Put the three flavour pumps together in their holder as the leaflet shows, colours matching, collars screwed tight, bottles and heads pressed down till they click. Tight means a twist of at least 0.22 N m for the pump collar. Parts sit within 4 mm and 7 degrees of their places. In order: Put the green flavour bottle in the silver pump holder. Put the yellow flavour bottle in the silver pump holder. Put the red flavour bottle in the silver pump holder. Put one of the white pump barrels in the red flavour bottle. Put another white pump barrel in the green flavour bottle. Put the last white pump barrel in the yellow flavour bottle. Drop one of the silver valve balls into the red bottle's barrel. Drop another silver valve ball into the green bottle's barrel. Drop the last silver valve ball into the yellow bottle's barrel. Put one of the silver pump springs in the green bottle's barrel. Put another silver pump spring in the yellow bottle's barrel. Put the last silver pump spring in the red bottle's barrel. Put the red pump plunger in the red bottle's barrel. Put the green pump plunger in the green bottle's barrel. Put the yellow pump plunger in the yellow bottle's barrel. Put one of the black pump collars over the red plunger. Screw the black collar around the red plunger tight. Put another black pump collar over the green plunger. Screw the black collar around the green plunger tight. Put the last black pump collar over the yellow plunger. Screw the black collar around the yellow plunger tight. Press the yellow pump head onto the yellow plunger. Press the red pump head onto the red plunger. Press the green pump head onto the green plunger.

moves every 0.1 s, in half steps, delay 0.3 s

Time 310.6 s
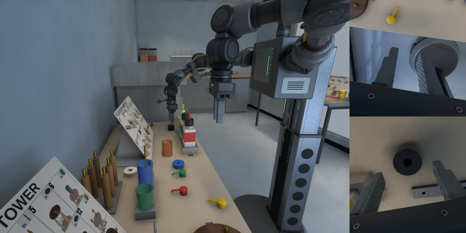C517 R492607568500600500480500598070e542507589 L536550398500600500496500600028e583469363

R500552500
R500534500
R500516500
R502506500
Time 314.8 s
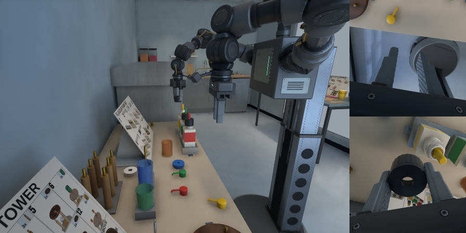C517 R505563548500600500574500432047e548466586 L536550398500600500496500600028e584470363

R510502483500400500500e502494488
R513504482500398500500e502494488
R511506481500400500500e499500492
R510504483500406500500e497502492
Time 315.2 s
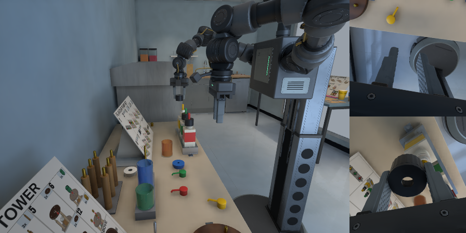C517 R507562545500600500600500497047e548464584 L536550398500600500496500600028e584470363

R510504485500416498500e500496488
R508504489500438498500e502492486
R505502493500462500500
R502500498500482500500
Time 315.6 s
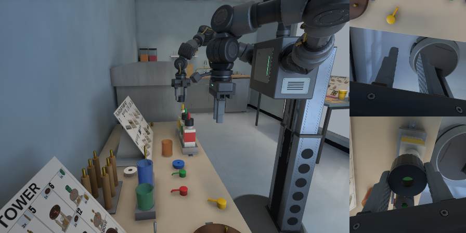C517 R509562541500600500579500562047e548464582 L536550398500600500496500600028e584470363

hold
hold
hold
R507516495500492500500
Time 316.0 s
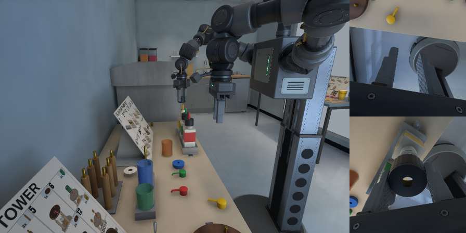C517 R510563540500600500561500579046e548463580 L536550398500600500496500600028e584470363

R514532490500484502500
R511550491500482500500
R505556497500484500500
R500554500498490500500
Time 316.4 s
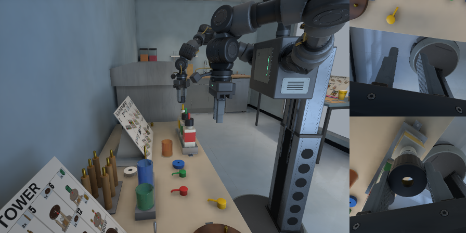C517 R511565539500600500558500581046e547465580 L536550398500600500496500600028e584470363

R500542502
R500522502
R502506500
R502500498
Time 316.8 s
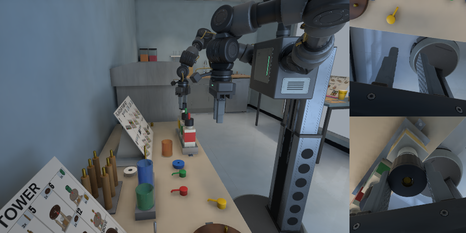C517 R512576538500600500550500587046e545471579 L536550398500600500496500600028e584470363

hold
hold
hold
R500506502
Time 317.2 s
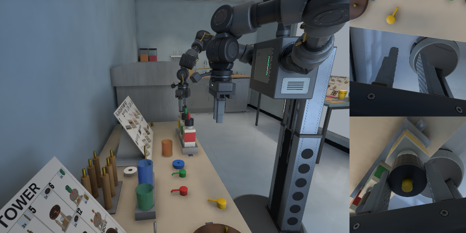C517 R512577538500600500550500586046e544472579 L536550398500600500496500600028e584470363

R500512502
R500514500
R500512500
R500508500
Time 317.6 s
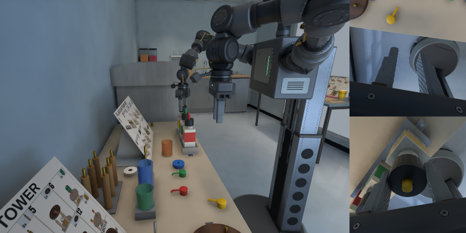C517 R512578538500600500550500586046e544473579 L536550398500600500496500600028e584470363

hold
hold
hold
R500504502500546500500
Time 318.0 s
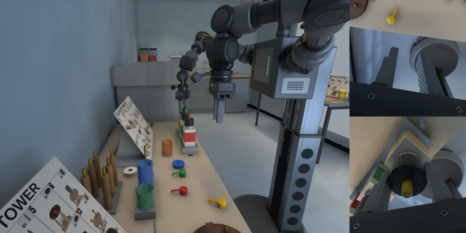C517 R512580538500600500550500587046e544474579 L536550398500600500496500600028e584470363

R500502502500594500500
R500502502500616500500
R500502502500620500500
R500502502500620500500
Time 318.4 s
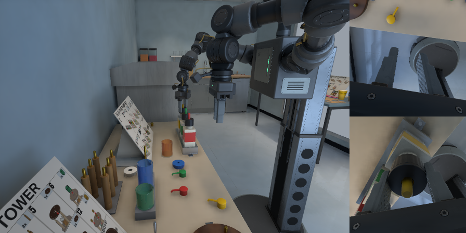C517 R512580538500600500574500568046e543476580 L536550398500600500496500600028e584470363

R500502502500620500500
R500502502500622500500e496526512
R502502502500622500500
R502502502500618500500
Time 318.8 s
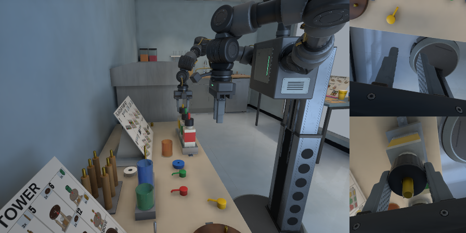C517 R512580538500600500599500490046e542482584 L536550398500600500496500600028e584470363

R502502502500618500500
R502502500500620500500e499516508
R502502500500622500500e500504502
R502502500500620500500e500500500
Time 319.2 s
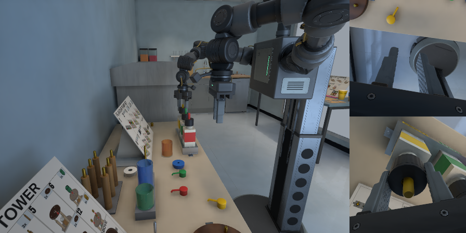C517 R512580538500600500558500418046e542487586 L536550398500600500496500600028e584470363

R502502500500618500500e500500500
R502502500500618500500e500500500
R502502500500620500500e500500500
R502502500500618500500e500504502
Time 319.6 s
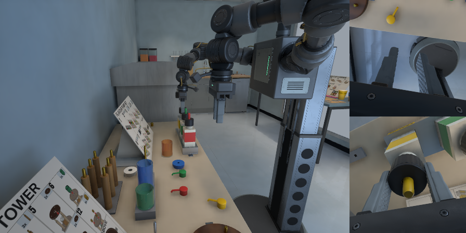C517 R511580538500600500476500403046e542488586 L536550398500600500496500600028e583470363

R502502500500620500500e500504502
R502502500500620500500e500500500
R502502500500618500500e500502500
R502502498500618500500e500502500
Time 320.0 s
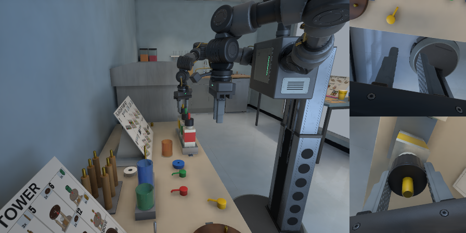C517 R512580538500600500411500454046e542488586 L536550398500600500496500600028e583469363

R500502498500618500500e500504502
R500502500500620500500e500504502
R500502500500620502500e500500500
R500502500500618502500e500496498
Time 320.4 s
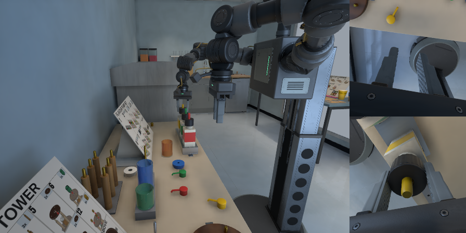C517 R512580538500600500407500536046e542488586 L536550398500600500496500600028e584470363

R500502500500610500500e500498500
R500502500500572500500
R500502500500530502500
hold
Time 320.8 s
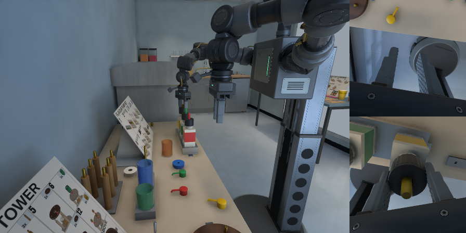C517 R512581538500600500463500593046e542488586 L536550398500600500496500600028e584470363

R500502500500500500500
hold
hold
R500502500500500500510
R500500500500492500500
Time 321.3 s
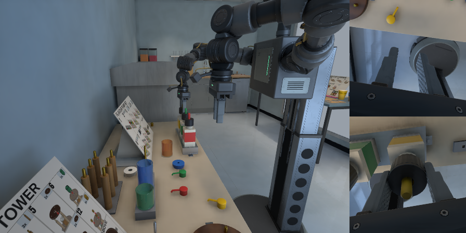C517 R512581538500600500476500597046e542488586 L536550398500600500496500600028e583469363

R500500500500450500500
R500502500500404500500e502476488
R500502500500380500500
R500502500500378500500
R500502500500376500500
R498500500500378502500e504468484
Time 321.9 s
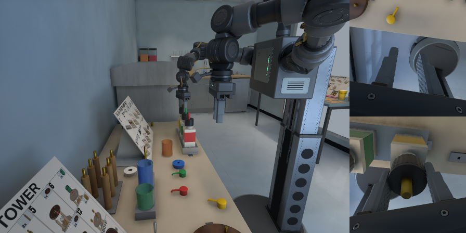C517 R512581538500600500437500578046e542485585 L536550398500600500496500600028e583470363

R500500500500376500500
R500498500500376500500
R500498500500378500500e503488494
R500498502500378502500e500502502
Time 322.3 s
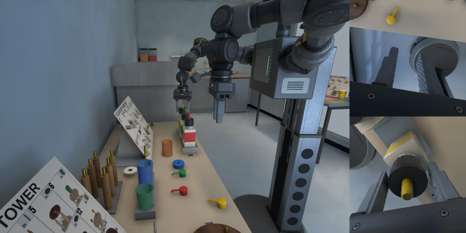C517 R512581538500600500400500502056e543479582 L536550398500600500496500600028e583469363

R500500502500378500500
R500500502500376500500e500500500
R500500500500376500500e500500500
R502500498500378500500e500502502
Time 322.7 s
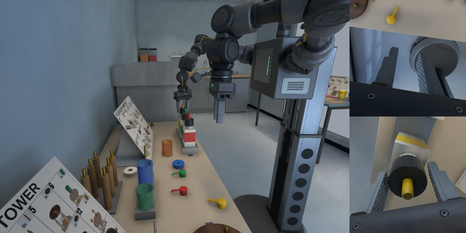C517 R512581538500600500435500424056e543478581 L536550398500600500496500600028e584470363

R500500500500378500500e500502502
R500500500500376500500e500502502
R500500502500376500500e500500502
R500500500500376500500e500502502
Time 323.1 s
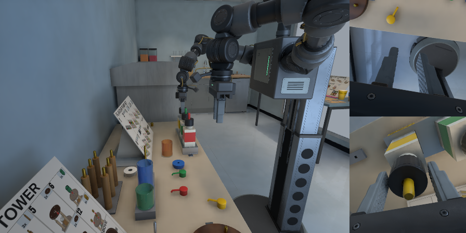C517 R512581538500600500517500401056e543478581 L536550398500600500496500600028e584470363

R502500500500378500500
R500500500500386500482e500502500
R500498500500426500500
R500500500500470500500
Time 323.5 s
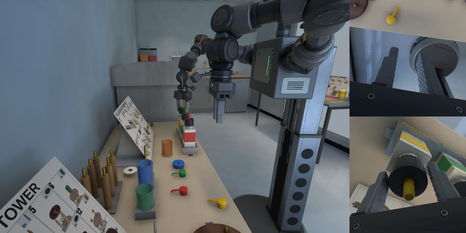C517 R512581538500600500587500450056e543478580 L536550398500600500496500600028e584470363

hold
hold
hold
R500500500500508500500
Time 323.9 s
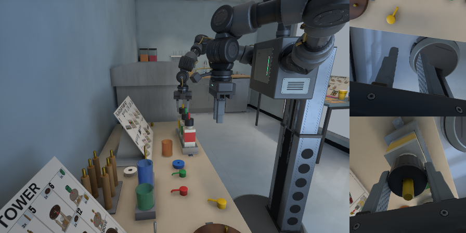C517 R512581538500600500600500492047e543478581 L536550398500600500496500600028e584470363

R500502500500546500500
R500502500500588500500
R500504500500612502500
R500504500500616502500
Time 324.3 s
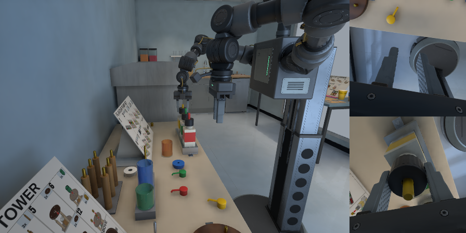C517 R512581538500600500598500480047e543479581 L536550398500600500496500600028e584470363

R500504500500616500500
R500504500500618500500
R500504500500616502500
R502504500500618502500e499522510
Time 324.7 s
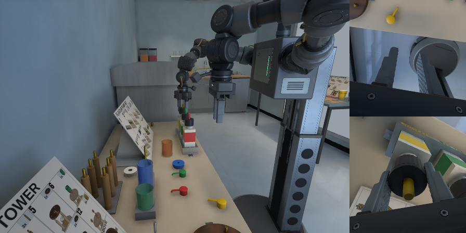C517 R512581538500600500554500416047e542485584 L536550398500600500496500600028e584470363

R502504500500618500500e500504502
R502504500500616500500
R502504500500616500500e500500500
R500504500500618500500e500500500
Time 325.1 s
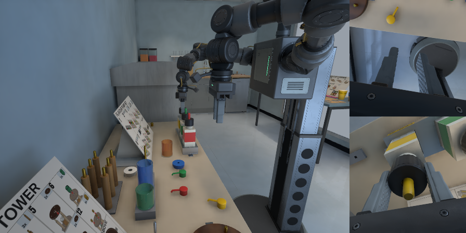C517 R512581538500600500474500403047e542488586 L536550398500600500496500600028e584470363

R500504500500618500500e500496498
R500504500500618500500e500504502
R500504500500616500500e500500500
R500504500500616500500
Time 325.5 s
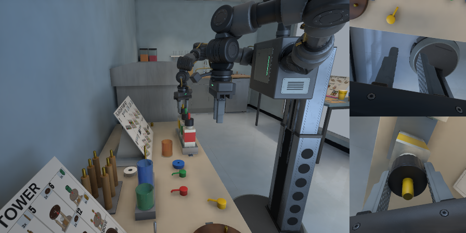C517 R512581538500600500411500454047e542488586 L536550398500600500496500600028e584470363

R500504500500616500500e500504502
R500504500500618500500e500504502
R500504500500618500500e500496498
R500504500500618500500
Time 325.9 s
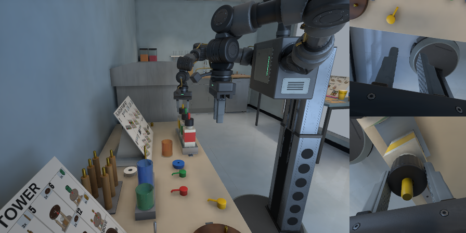C517 R512581538500600500406500533047e542489586 L536550398500600500496500600028e584470363

R500504500500616500500e499510504
R500504500500610500500e500502502
R500502500500572500500
hold
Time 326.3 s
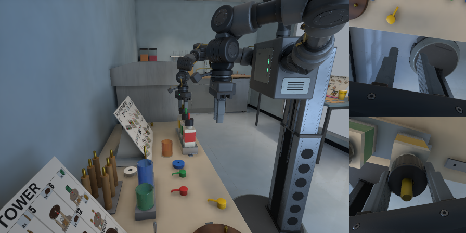C517 R512581538500600500461500592047e542490586 L536550398500600500496500600028e584470363

hold
hold
R500502500500500500510
R500500500500494500509
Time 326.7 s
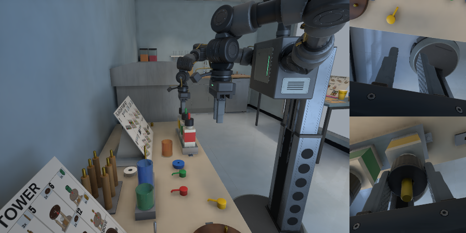C517 R512581538500600500491500600047e542490586 L536550398500600500496500600028e584470363

R500500500500456500500
R500498500500412500500e503476496
R500500500500388500500
R500498500500384500500
R500500500500384500500e504470488
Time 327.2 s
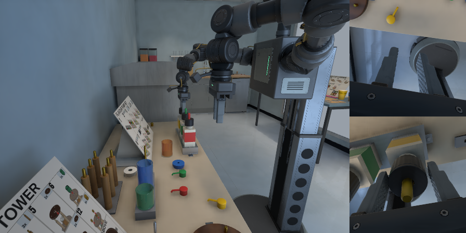C517 R512582538500600500471500596056e542488585 L536550398500600500496500600028e584470363

R502500500500386500500
R500500500500386500500
R500498500500386500500e504472486
R500498502500386500500e503480490
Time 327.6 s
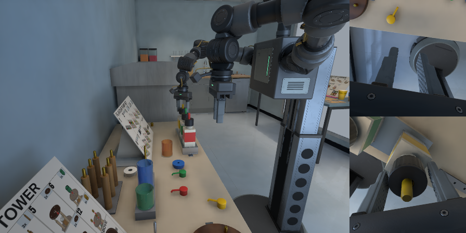C517 R512582538500600500410500543056e542482583 L536550398500600500496500600028e584470363

R502500500500386500500
R500502500500384500500e500502502
R500500500500384500500
R500500502500386500500e499502504
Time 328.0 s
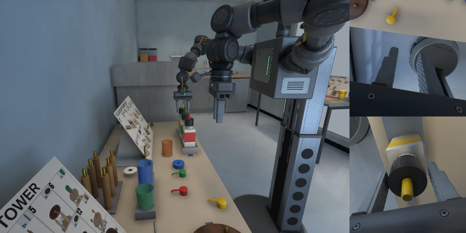C517 R512581538500600500407500464056e543478581 L536550398500600500496500600028e584470363

R500498502500384502500
R500500500500384500500e500504502
R500500500500384500500e500504502
R500500500500386500500e500502502
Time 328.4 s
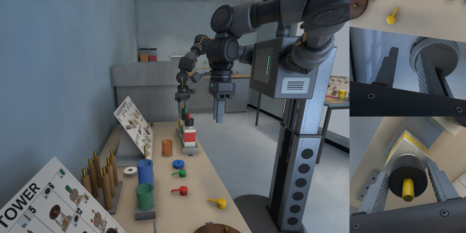C517 R512581538500600500462500407056e543478581 L536550398500600500496500600028e583469363

R500498500500384500500e500500502
R502500500500384500500
R502502500500384500500e500500500
R500500500500384500500e500500500
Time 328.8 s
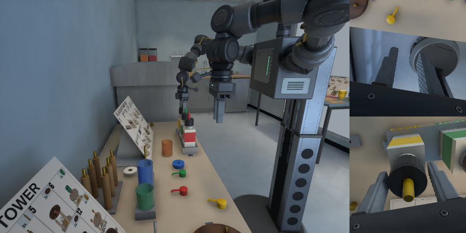C517 R512581538500600500543500410056e543478581 L536550398500600500496500600028e584469363

R500500500500394500483e499504504
R500498502500432500500
R500500502500472500500
hold
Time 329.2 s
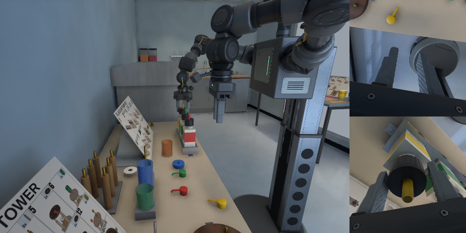C517 R512582538500600500595500470056e543478581 L536550398500600500496500600028e583469363

R500500500500508500500
R500500500500548500500
R500502500500588500500
R500502500500612500500
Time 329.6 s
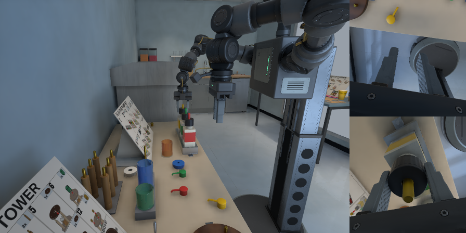C517 R512581538500600500600500491047e543478581 L536550398500600500496500600028e583469363

R500502500500616500500
R500502500500616500500
R500502500500616500500
R500502500500618500500
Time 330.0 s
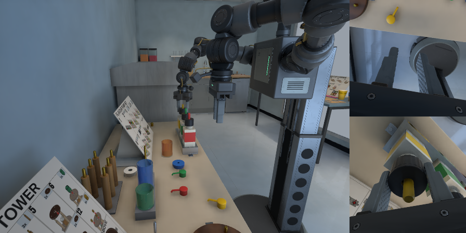C517 R512582538500600500576500435047e542483584 L536550398500600500496500600028e583469363

R500502500500618500500e499524510
R500502500500616500500e500506502
R500502500500616500500
R500502500500614500500e500498500
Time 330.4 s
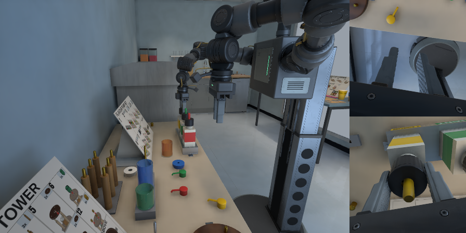C517 R512582538500600500503500400047e542489586 L536550398500600500496500600028e584470363

R500502500500616500500
R500502500500616500500e500494498
R500502500500616500500
R500502500500616500500e500496498
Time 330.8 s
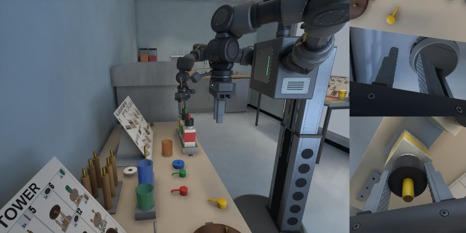C517 R512582538500600500429500430047e542490586 L536550398500600500496500600028e583469363

R500502500500616500500e500500500
R500502500500616500500e500496498
R500502500500616500500e500506502
R500502500500616500500e500500500
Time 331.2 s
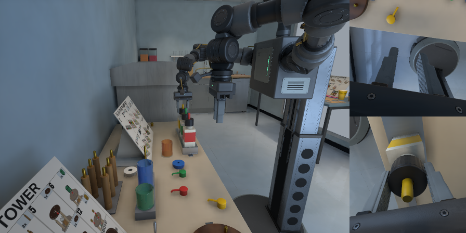C517 R512582538500600500400500505047e542489586 L536550398500600500496500600028e583469363

R500502500500618500500e500504502
R500502500500616500500
R500502500500608500500
R500502500500570500500
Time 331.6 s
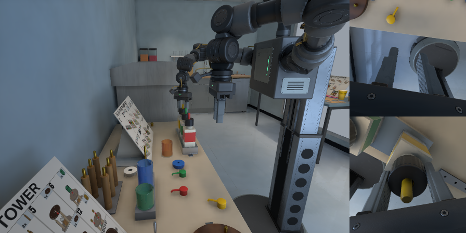C517 R512582538500600500436500577047e542489586 L536550398500600500496500600028e583469363

hold
hold
R500502500500500500500
R500502500500500500510
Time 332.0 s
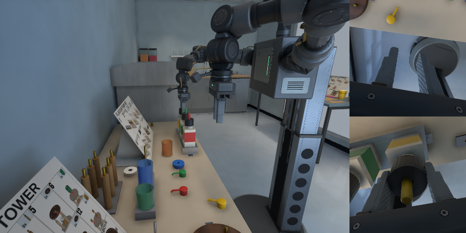C517 R512582538500600500493500600047e541493587 L536550398500600500496500600028e583469363

R500500500500500500509
R500500500500492500500
R500500500500454500500e501486496
R502500500500412500500
R502498500500390502500e502468488
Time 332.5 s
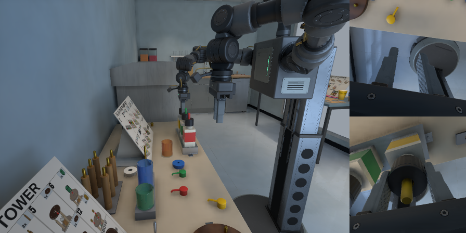C517 R512582538500600500493500600054e541493587 L536550398500600500496500600028e583469363

R502498500500384500500
R500498502500386500500
R500500502500384500500
R500500500500384502500
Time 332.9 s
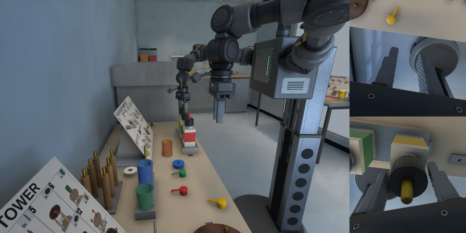C517 R512582538500600500437500578056e542487585 L536550398500600500496500600028e584470363

R500500500500386500500e502472482
R500498500500386500500
R500498500500384500500
R500500500500384502500
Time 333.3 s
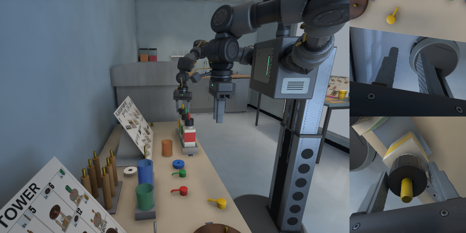C517 R512582538500600500400500506056e542483583 L536550398500600500496500600028e584470363

R500500500500386500500e501490492
R500500502500386500500e500500500
R500500500500386500500e500502502
R500500500500384502500e500502502
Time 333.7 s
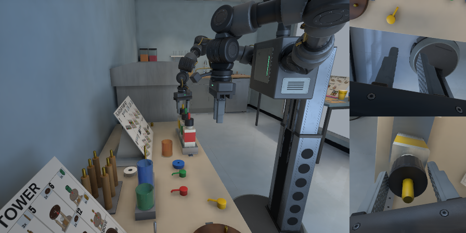C517 R512582538500600500428500431056e543479581 L536550398500600500496500600028e583470363

R500498500500386502500e500502502
R502500502500384500500
R502500502500386500500e500498498
R500500500500384500500e500500500
